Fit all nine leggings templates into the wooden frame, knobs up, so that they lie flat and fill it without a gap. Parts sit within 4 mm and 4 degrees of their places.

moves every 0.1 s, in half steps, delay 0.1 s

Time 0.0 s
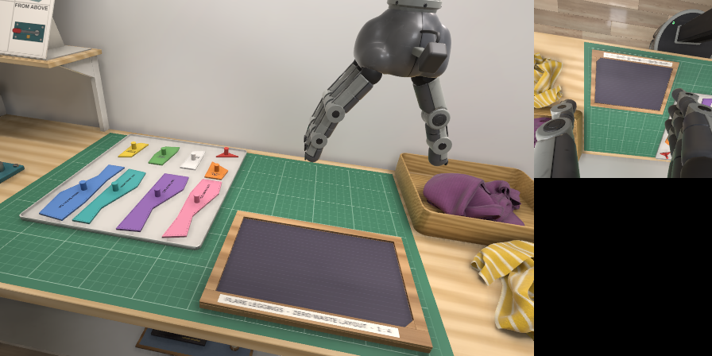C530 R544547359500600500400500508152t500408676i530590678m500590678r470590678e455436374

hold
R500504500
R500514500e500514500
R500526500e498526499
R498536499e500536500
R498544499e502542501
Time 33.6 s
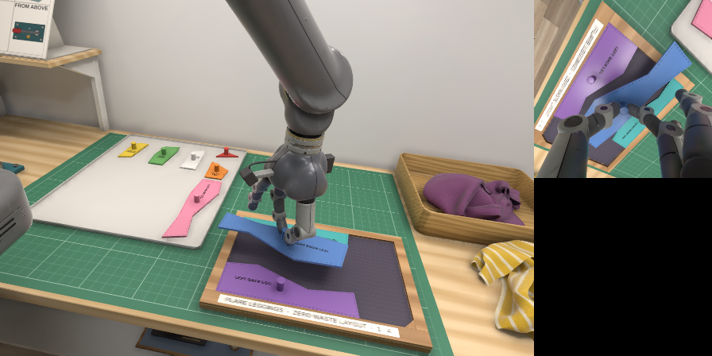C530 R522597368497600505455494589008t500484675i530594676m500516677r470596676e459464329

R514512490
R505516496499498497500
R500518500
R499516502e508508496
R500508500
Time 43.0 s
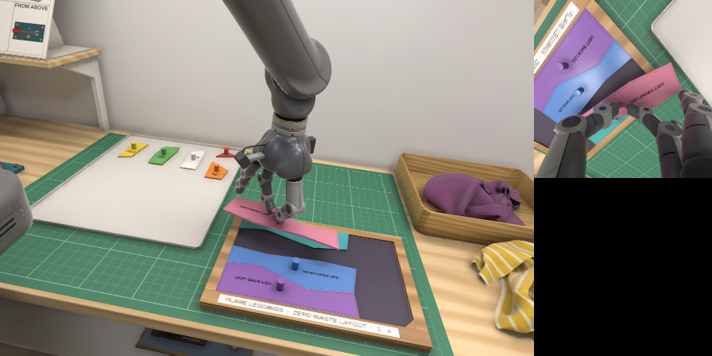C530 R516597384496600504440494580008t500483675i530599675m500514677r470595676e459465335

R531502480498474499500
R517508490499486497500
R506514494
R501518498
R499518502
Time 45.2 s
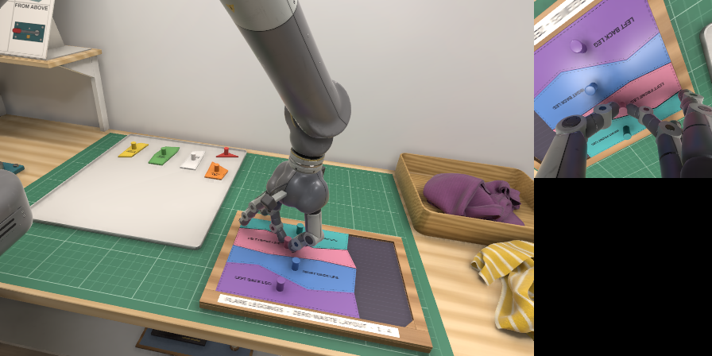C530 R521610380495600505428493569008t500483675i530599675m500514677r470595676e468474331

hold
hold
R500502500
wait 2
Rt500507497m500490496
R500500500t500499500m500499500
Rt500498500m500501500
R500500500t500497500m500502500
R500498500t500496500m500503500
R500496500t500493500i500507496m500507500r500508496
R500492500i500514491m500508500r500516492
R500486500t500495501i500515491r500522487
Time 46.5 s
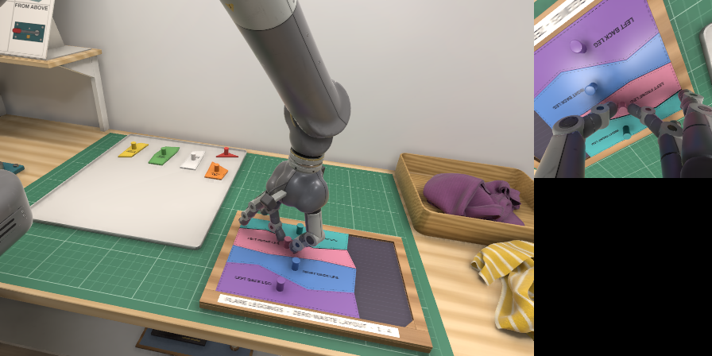C530 R521610380495600505428493569020t500477675i530602674m500520677r470599674e468473331

R500474500i500514490r500519488
R497462501500502500500i500513490m500501501r500514490
R491458506500508500500i500510492r500508494
R482460517500516500500i500507494r500504497
R464466531500528500500
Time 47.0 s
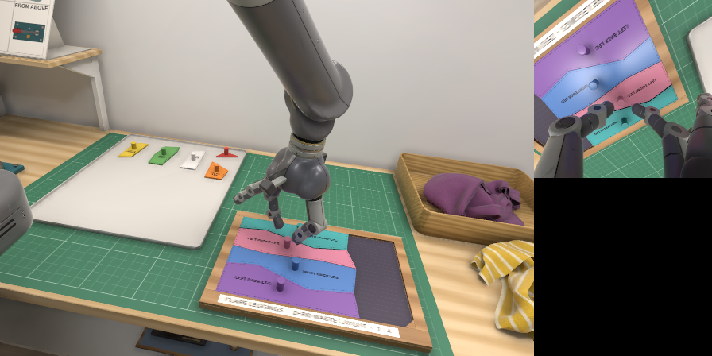C530 R519601381495600506431493572029t500473676i530623659m500525678r470623659e462467332

R451474544500540500500
R436486558499552502500i500503497r500501499
R426496566499562502500
R423500571500564500500r500502498
R422500568500564500500
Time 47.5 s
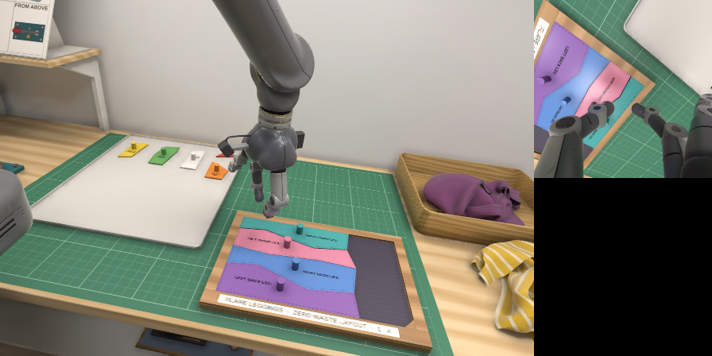C530 R503597397498600507473493596029t500473676i530622659m500525678r470623659e451459344

R422500568500564500500
R421498570500566500500
R421498570499566502500r500503497
R421500570499564502500
R424500569500564500500
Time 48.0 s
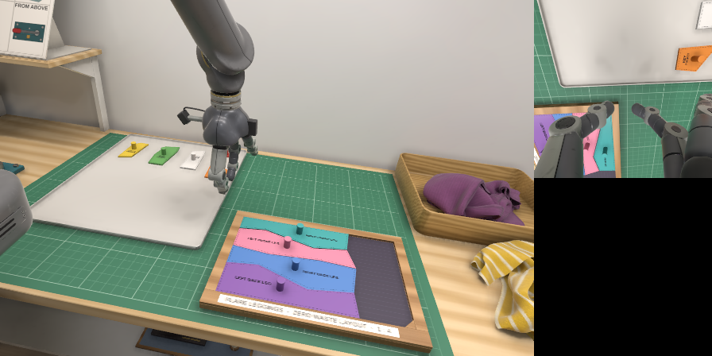C530 R482597416502600506535494593029t500473676i530622659m500525678r470623659e437455360

R422500568500566500500e457496548
R421500570500566500500
R423500571500564500500
R421500570502564501500
R421498570502566501500
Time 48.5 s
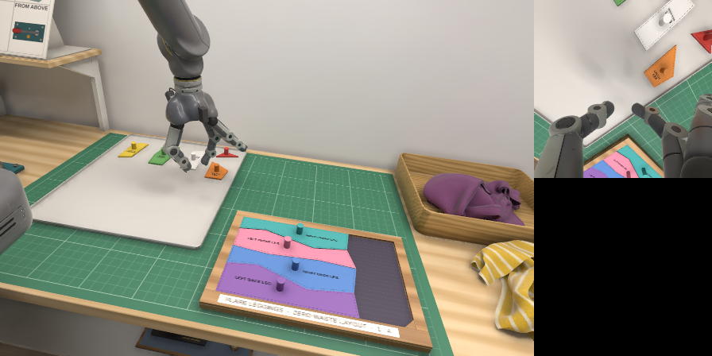C530 R460597436505600503584494554029t500473676i530622659m500525678r470622659e425456375

R421500570500566500500
R423500571500564500500
R422500568500564500500
R422500568500566500500
R421500570502566501500
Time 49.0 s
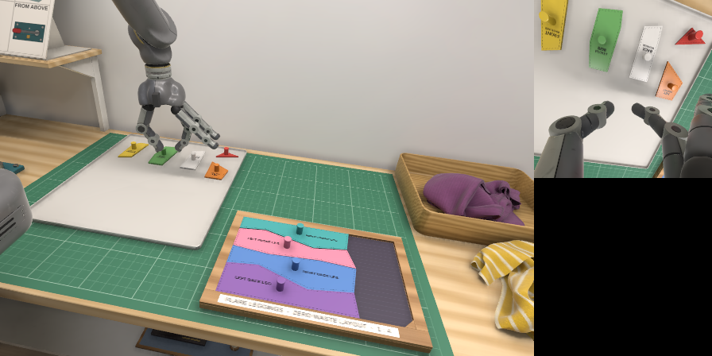C530 R439596455506600499600494493029t500473676i530622659m500525678r470622659e410461389

R421500570502564501500
R422500568501564498500e455530542
R424500569501564498500e456534540
R429500565502560501500
R434502559502554501500
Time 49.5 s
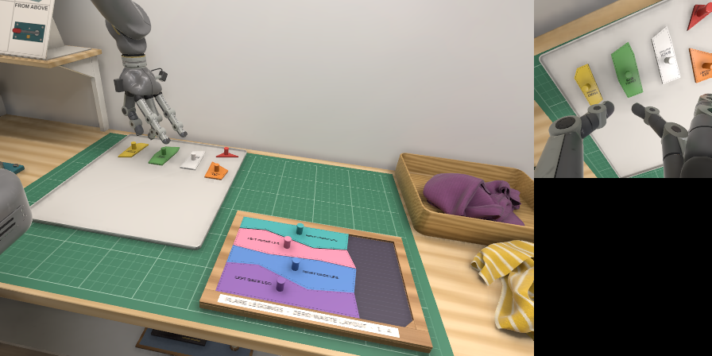C530 R417596475504600496576494435029t500473676i530622659m500525678r470622659e397470401

R447510546502544501500
R463518533502530501500
R482526517502516501500
R494528506501506498500
R499524502
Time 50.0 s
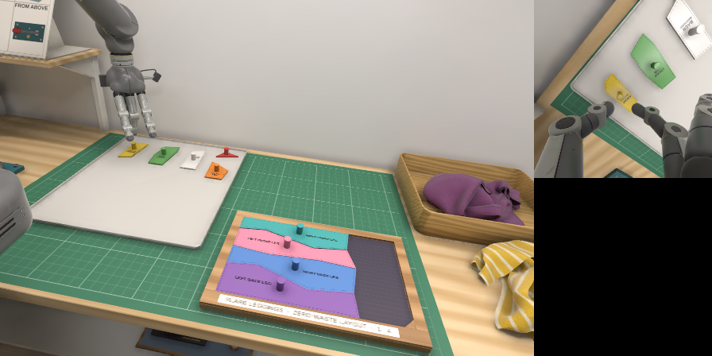C530 R407601485503600495552494415029t500473676i530622659m500525678r470622659e391477407

R499518502502500501500
hold
R501502498
hold
hold
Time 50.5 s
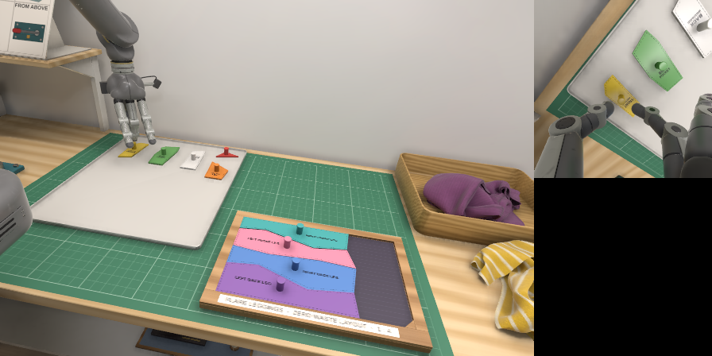C530 R406604485502600496552495415029t500473676i530622659m500525678r470622659e391478408

hold
R500508500
R500516500
R502524501
R500530500t500504500i500503498m500495500r500502498
R500528500t500505500m500494500
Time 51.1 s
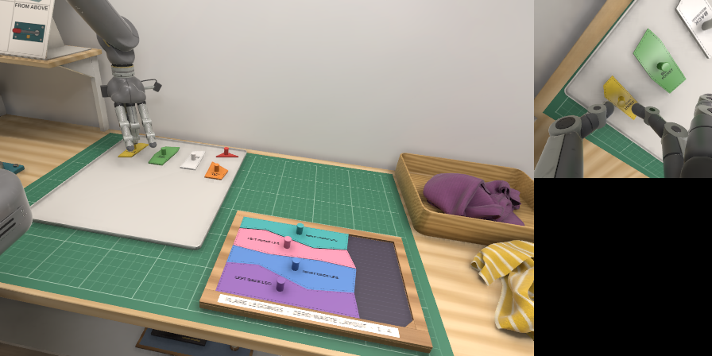C530 R406609485502600496552495415028t500473676i530622659m500525678r470622659e391481410

R500520500m500494500
R501512498t500505500m500494500r500503497
Rt500505500m500494500
R500502500t500505500m500494500
R500500500t500505500m500494500
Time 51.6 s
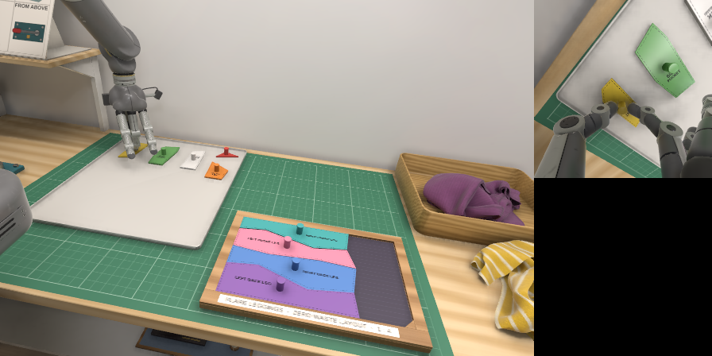C530 R406613485502600496552495415013t500480676i530624657m500516679r470621660e391483411

Rt500503499i500499501m500494498
Rt500508496i500494505m500486493r500500499
Rt500513494i500493506m500478489r500496503
Rt500514494i500492506m500477489r500493505
Rt500515494i500492506r500494504
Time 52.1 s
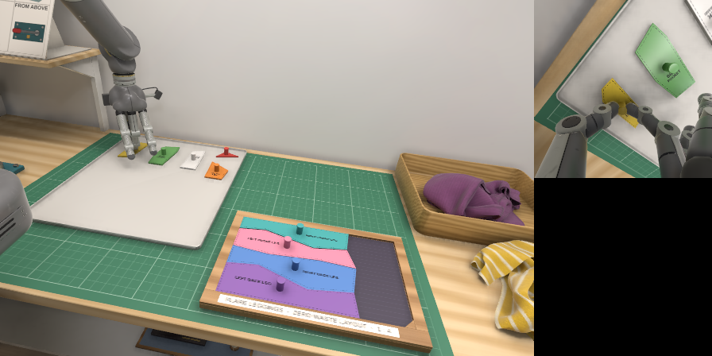C530 R406613485502600496552495415008t500482675i530618662m500513678r470613666e391483411

Ri500492506r500497502
R500498500i500492505r500499500
R500492500i500492505m500477489
R501482498i500492505
R507470493500496500500i500492505r500504497
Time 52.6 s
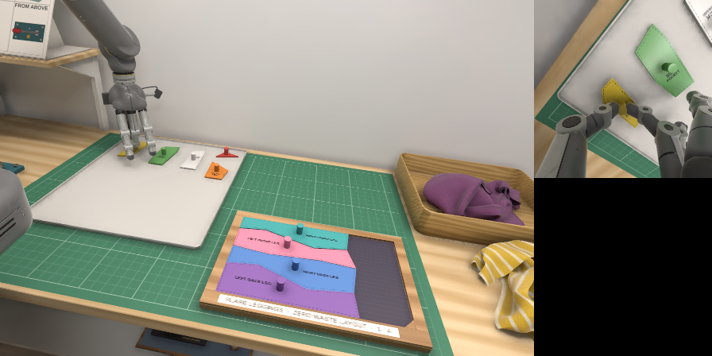C530 R407611485502600496552495415008t500482675i530606670m500513678r470603673e391481410

R517462485500490500500i500492505
R540456469500478500500i500492504
R559456453498468499500
R577460436498458499500
R589470425499450502500i500497501
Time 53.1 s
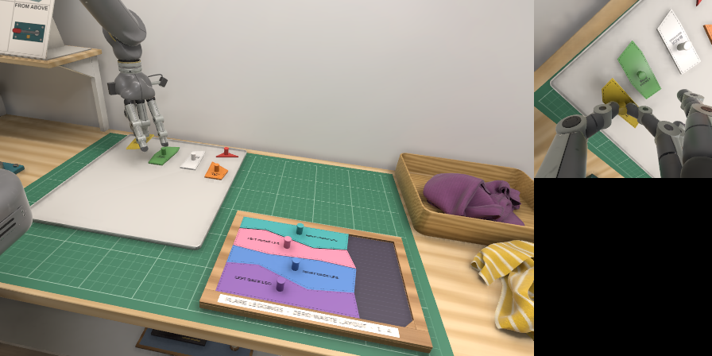C530 R419600474504600497572495430008t500482675i530596676m500513678r470602674e398470401

R598484419499448502500e565456447
R602494417498446499500e565466450
R602498417498446499500
R599498418497446501500
R599500418497446501500
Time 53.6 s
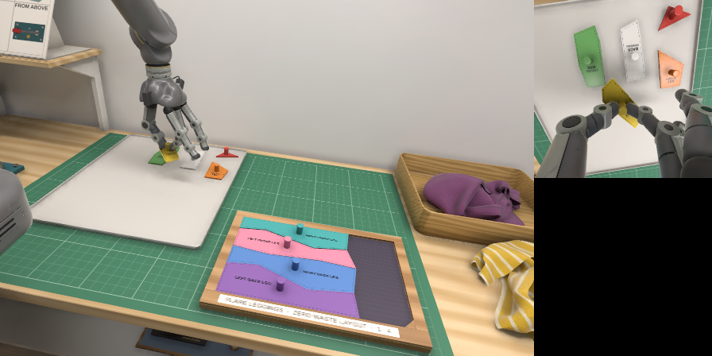C530 R447597451505600499597495476008t500482675i530594676m500513678r470602674e415460386

R599500418500446500500
R599500418500446500500
R602500417498446499500
R601500419498444499500
R599498418500444500500
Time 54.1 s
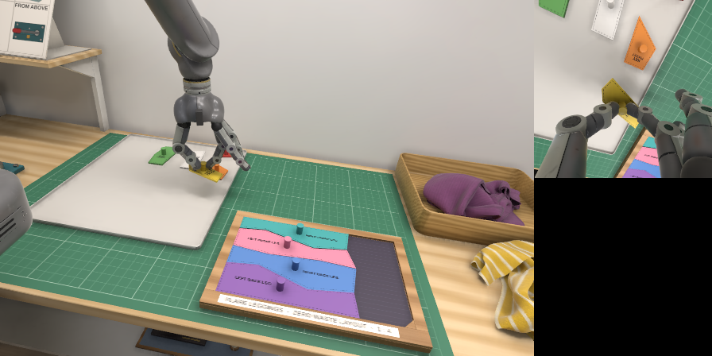C530 R475597428505600501595494529008t500482675i530594676m500513678r470602674e430457372

R600498416499446502500
R599500418499446502500
R599502418500446500500e560510439
R601500419501446498500
R600500416500444500500
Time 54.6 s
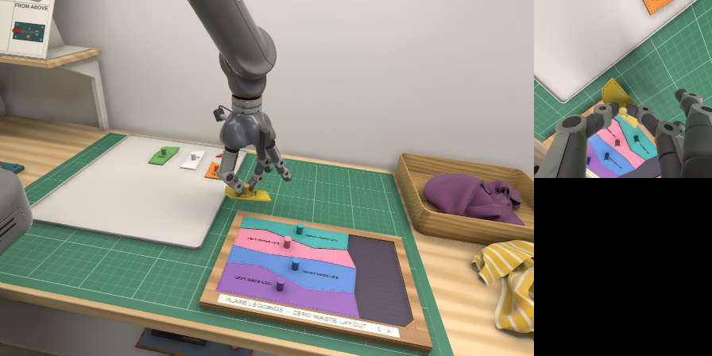C530 R503597404503600504567495574008t500482675i530594676m500513678r470602674e447459356

R599500418498444499500
R599500418500446500500
R599498418500446500500
R602500417501444498500
R601500419501444498500
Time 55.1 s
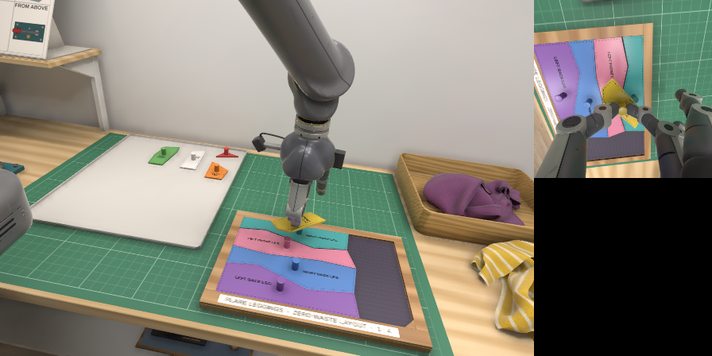C530 R531597381501600505519495598008t500482675i530594676m500513678r470602674e462468339

R599500418498446499500
R599500418498446499500
R597500421501446498500
R594500421501448498500
R579500433499456497500
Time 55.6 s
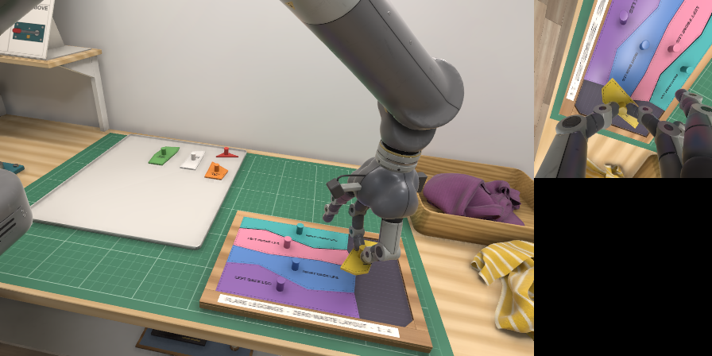C530 R558597358498600505467494594008t500482675i530594676m500513678r470602674e475484326

R562502448498464499500
R540504466498476499500
R524508482499488497500
R510514492
R501518498e507512493
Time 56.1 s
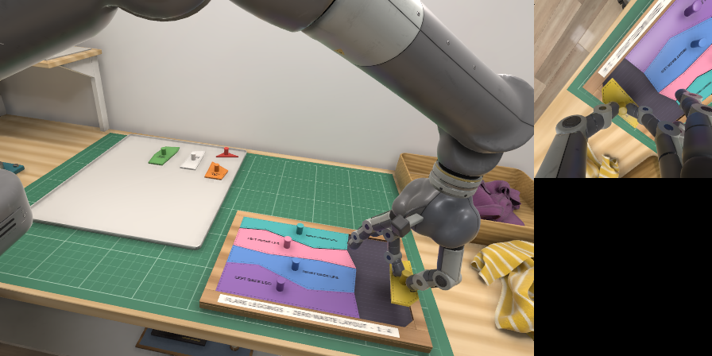C530 R568599349497600505449495586008t500482675i530594676m500513678r470602674e481493324

R500518500
R500512500
R499506502500498500500
hold
hold
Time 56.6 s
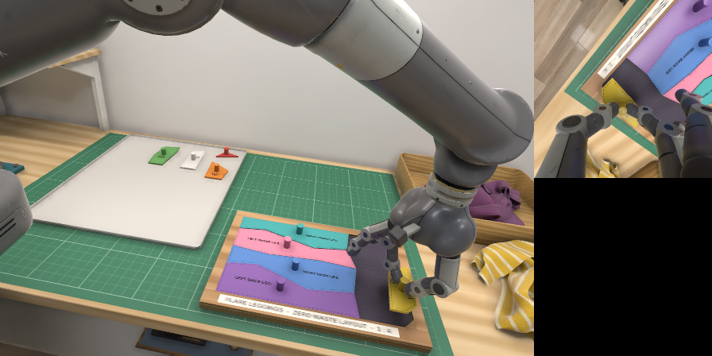C530 R568602349497600504449495586008t500482675i530594676m500513678r470602674e482495323

hold
R500508500502498501500
R501518498503494502500
R501526498
R500526500502496501500
R499522502
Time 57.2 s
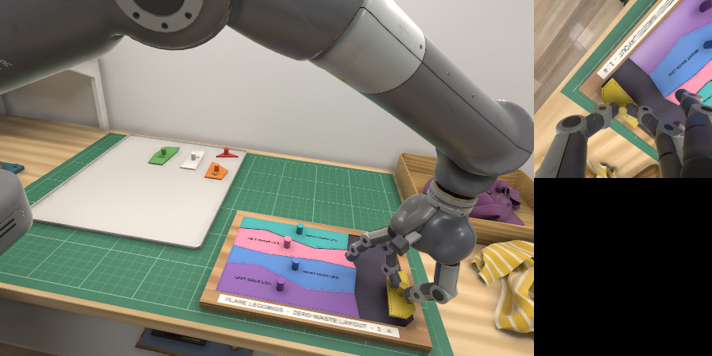C530 R568607349496600506446493584008t500482675i530594676m500513678r470602674e483499322

R500516500
R502510497
R502506497
R502504497
R502502497
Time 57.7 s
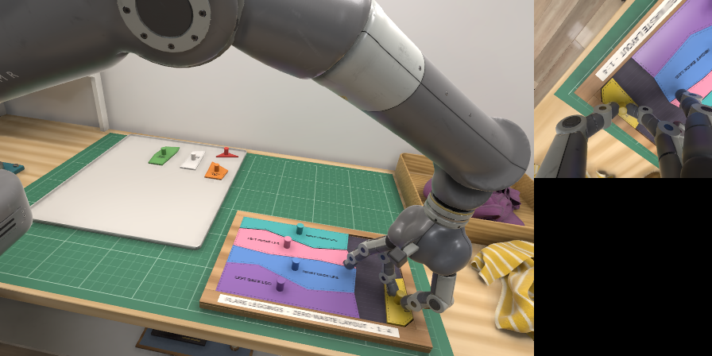C530 R568610348496600506446492584008t500482675i530594676m500513678r470602674e484501322

R501502498
hold
R500504500
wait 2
R500502500t500507497m500488495r500503498
R500500500t500500501m500499500r500501500
Rt500498500m500501500
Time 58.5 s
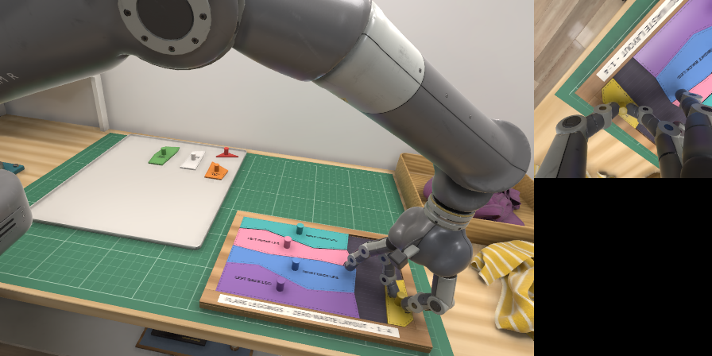C530 R569611348496600506446493584008t500483675i530594676m500514678r470601675e484501322

R500500500t500497500m500502500
R500500500t500496499m500503499
R500496500t500491500i500509496m500509499r500507496
R500492500t500490501i500519490m500509500r500513491
R500484500t500495501i500520489m500507500r500511492
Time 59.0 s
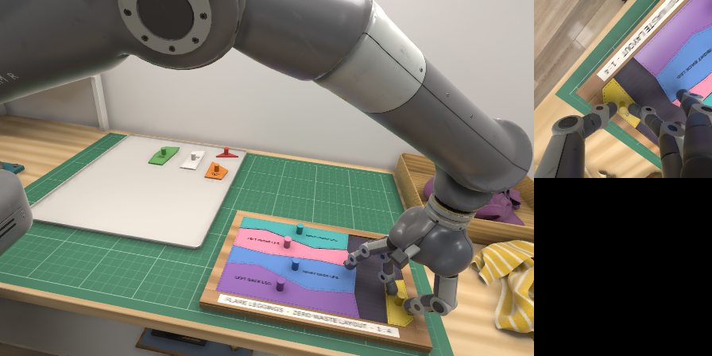C530 R569610348496600506446492584025t500475675i530602673m500523678r470607671e484500322

R499474502i500517489m500502500r500510493
R496464502500502500500i500512490r500511491
R492458509500508500500i500509492r500510492
R482458519500514500500i500506494r500507494
R465466537500528500500i500504497
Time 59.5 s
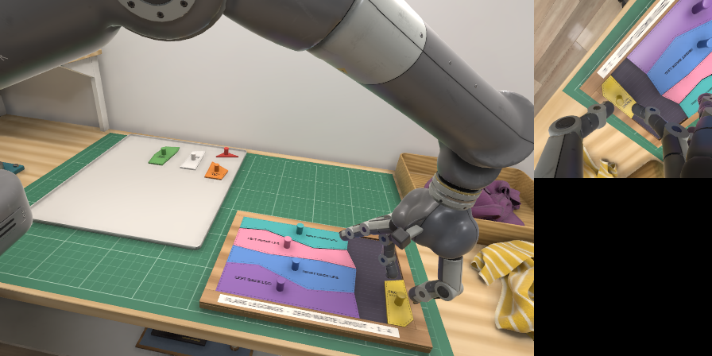C530 R567600350496600507451493587029t500473676i530622658m500525678r470623659e481493323

R451474554500542500500
R437484568500554500500r500501499
R427494579500562500500
R422500583499566502500
R421500584499566502500
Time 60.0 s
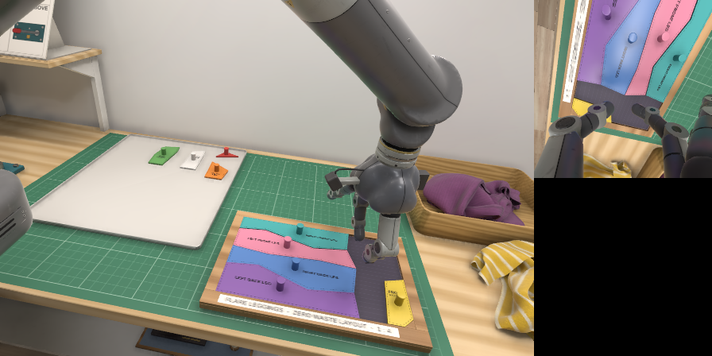C530 R549597370501600507501493600029t500473676i530624657m500525678r470624657e471477333

R421498584500566500500e461456551
R421498584500566500500
R421500584502566501500
R423500585502566501500
R424498584499566502500
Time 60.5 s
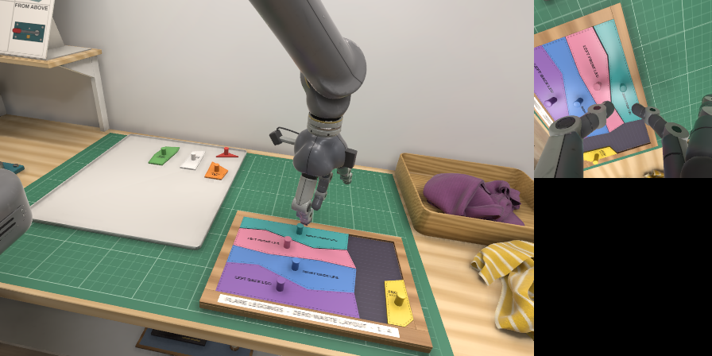C530 R528597394505600506562493578029t500473676i530624657m500525678r470625657e459466349

R422498583499566502500
R421500584500566500500
R421500584500566500500
R421500584499566502500
R423500585500566500500
